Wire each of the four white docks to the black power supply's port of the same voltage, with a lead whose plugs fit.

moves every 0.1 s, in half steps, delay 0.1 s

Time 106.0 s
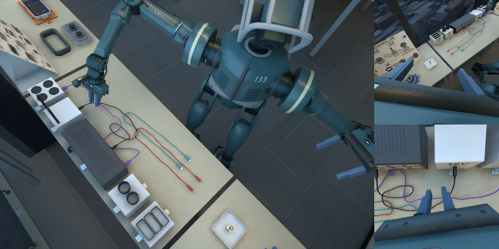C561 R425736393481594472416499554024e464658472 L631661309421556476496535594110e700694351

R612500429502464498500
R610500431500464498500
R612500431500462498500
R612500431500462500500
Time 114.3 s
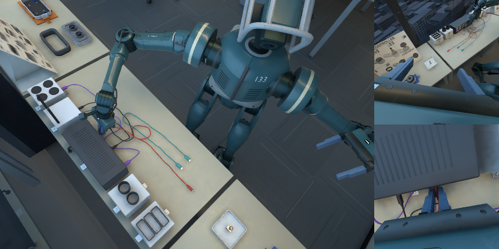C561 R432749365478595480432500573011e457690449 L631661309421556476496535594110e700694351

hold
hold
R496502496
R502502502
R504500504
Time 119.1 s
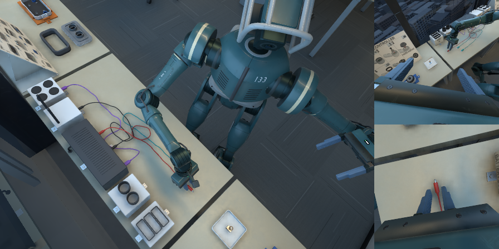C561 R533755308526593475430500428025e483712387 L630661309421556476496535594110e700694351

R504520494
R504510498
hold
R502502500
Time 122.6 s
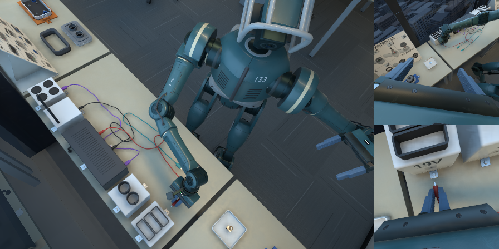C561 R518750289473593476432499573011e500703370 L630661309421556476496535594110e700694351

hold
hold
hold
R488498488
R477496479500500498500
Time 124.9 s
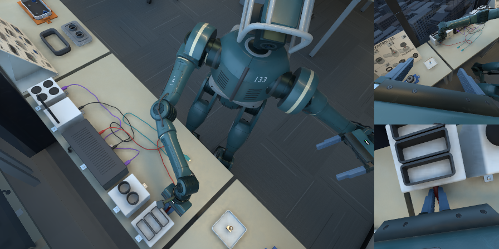C561 R510750282473593475431500573010e502699367 L630661309421556476496535594110e700694351

hold
hold
hold
R502496502
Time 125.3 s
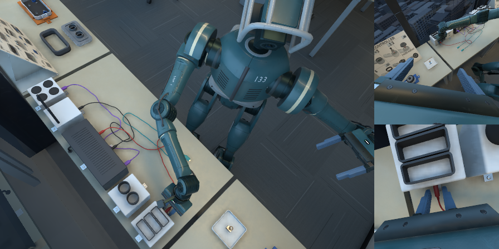C561 R511750282473593475431500573027e502699367 L630661309421556476496535594110e700694351

R510476510502498500500
R518454518502492500500
R527448527500472500500
R531454537500452498500
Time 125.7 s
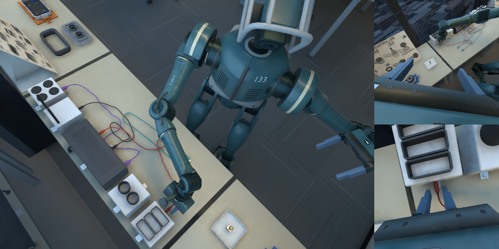C561 R513745284474593475429499571027e500698368 L630661309421556476496535594110e700694351

R523470551502444498500
R512484562504444500500
R502496568504444500500
R498500570502442498500
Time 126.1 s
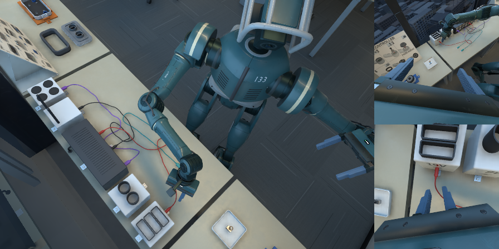C561 R518737295486593467408499539027e487699375 L630661309421556476496535594110e700694351

R496500572502442498500
R494500572504442498500
R494502572504442500500
R496502572502442500500
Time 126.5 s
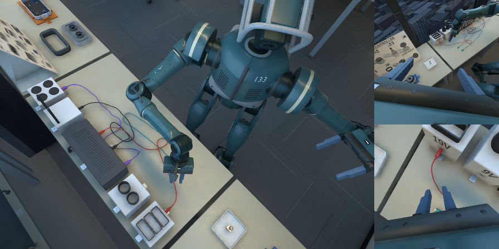C561 R517737310501594466400500496027e474700389 L630661309421556476496535594110e700694351

R494502572502444500500
R494502570502444500500
R498510566502446500500
R501520556502450500500
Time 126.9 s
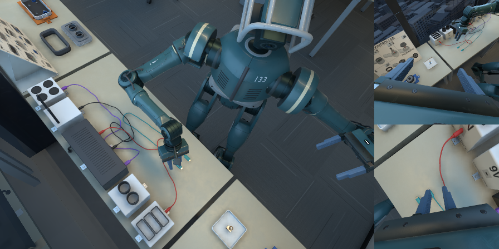C561 R516737326514594470411499454027e465699402 L630661309421556476496535594110e700694351

R503528536502460500500
R506530516502470500500
R506526504502480500500
R504516498500488500500
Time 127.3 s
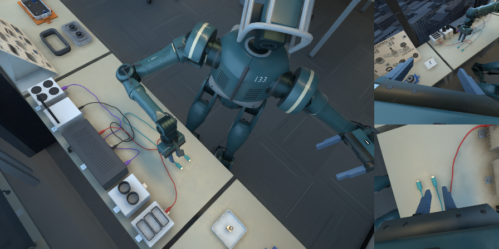C561 R517742335522595477429500429027e463700408 L630661309421556476496535594110e700694351

R502510498
hold
R500502500
hold
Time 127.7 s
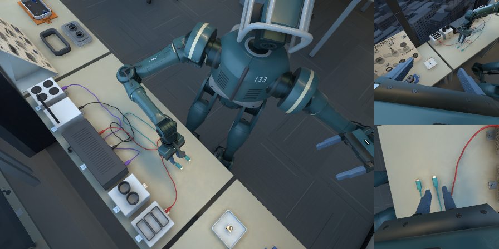C561 R517745334524595479434500425027e463701408 L630661309421556476496535594110e700694351

hold
R510524496
R520546491
R522552489500502500500
R516546490
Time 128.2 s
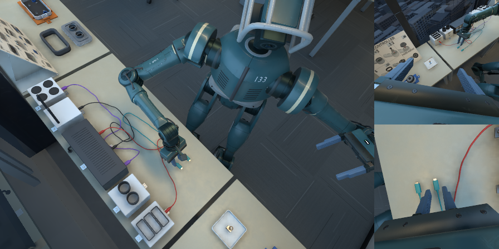C561 R520752333524595479433500426027e465703407 L630661309421556476496535594110e700694351

R510534492
R504520494
R504512498
R502506500
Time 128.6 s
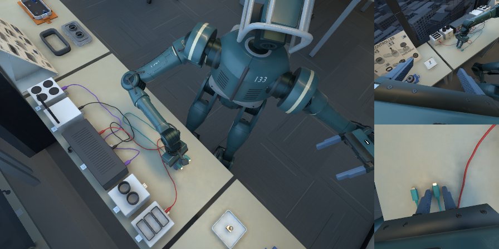C561 R522758331523595479433500426027e468707406 L630661309421556476496535594110e700694351

hold
R500502500500500500472
hold
hold
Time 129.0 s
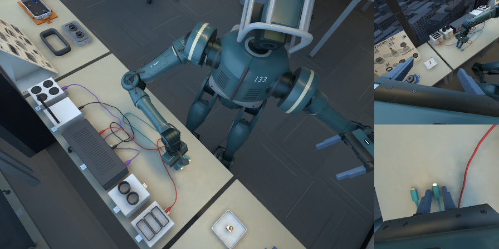C561 R522758331523595478433499426021e468707406 L630661309421556476496535594110e700694351

hold
hold
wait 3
R502474500502510500500
R498446500502522500500
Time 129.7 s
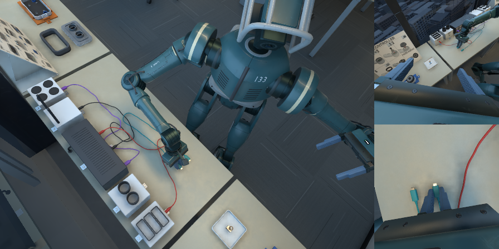C561 R522758331523595478433499426014e468707406 L630661309421556476496535594110e700694351

R484432504500536500500
R466436511500548500500
R444458519500556500500
R429484528500556500500
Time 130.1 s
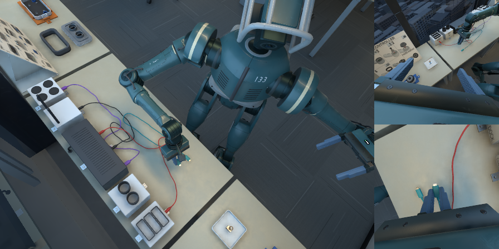C561 R518745333517595473416500446014e465703407 L630661309421556476496535594110e700694351

R423500532500556500500
R421504534500556500500
R421504534500556500500
R421504532500556502500
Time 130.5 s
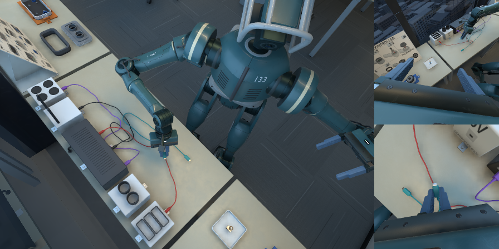C561 R502744340504595468401500486014e460700420 L630661309421556476496535594110e700694351

R423504534502556502500
R423504534502556500500
R421506532500556500500
R421510528500556502500
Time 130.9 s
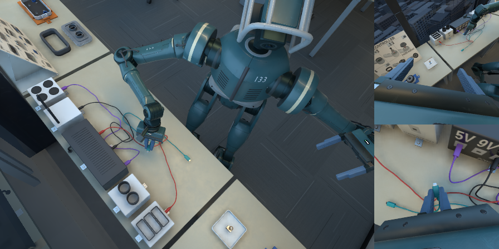C561 R485744347490595470404500529014e458697431 L630661309421556476496535594110e700694351

R430518510500554500500
R440524490500548500500
R453520479500536502500
R467510475500524502500
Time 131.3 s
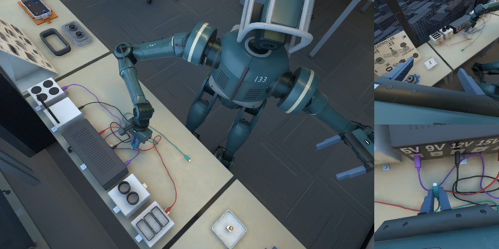C561 R469748350479595476424500565014e457697434 L630661309421556476496535594110e700694351

R477504479500512500500
R486502484
R492500490
hold
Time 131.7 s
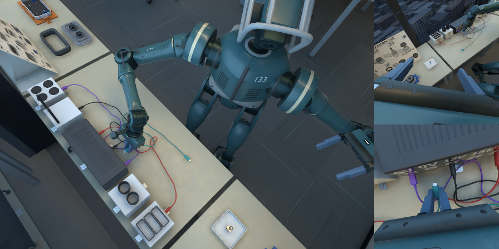C561 R464750345476595479432499573014e458699430 L630661309421556476496535594110e700694351

hold
hold
hold
R488500490
R477498479
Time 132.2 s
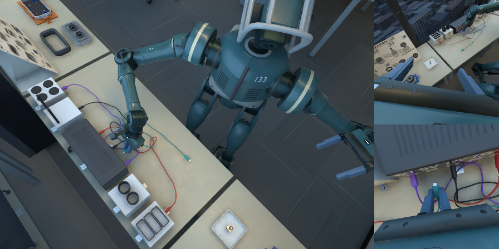C561 R463749345476595478431500573014e458699430 L630661309421556476496535594110e700694351

R477498477
R481500480
R484500484
R486500488
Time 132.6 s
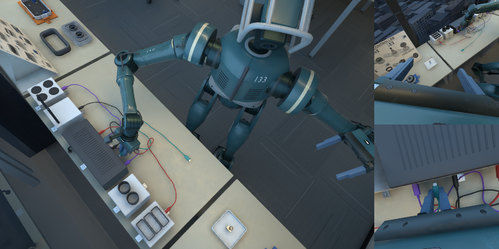C561 R459749341476595479431499573014e459699426 L630661309421556476496535594110e700694351

R490500490
R488500488498500502500
R486500486
R484500484
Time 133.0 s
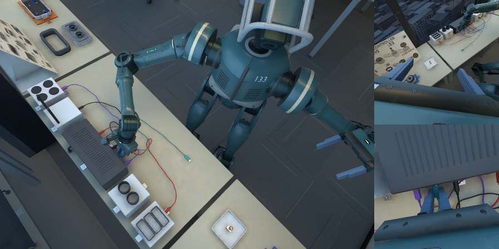C561 R457749339477595479431499573014e459700425 L631661309421556476496535594110e700694351

hold
hold
R494500496
R500500502
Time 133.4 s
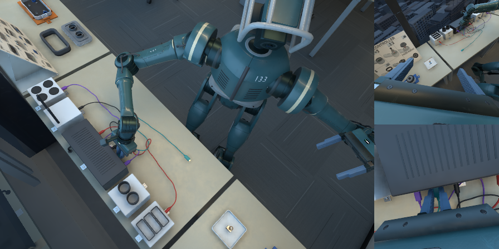C561 R456749339477595480431499573014e459700424 L631661310421556476496535594110e700694351

R502500504
hold
hold
R500500500500500500500
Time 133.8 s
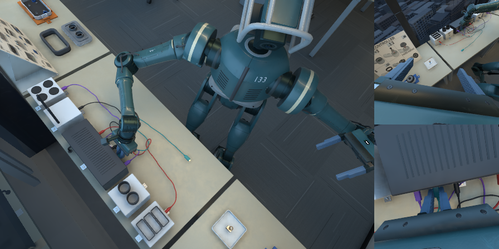C561 R456749339476594478431500573014e459700425 L630661309421556476496535594110e700694351

hold
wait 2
R500500502500500500514
hold
hold
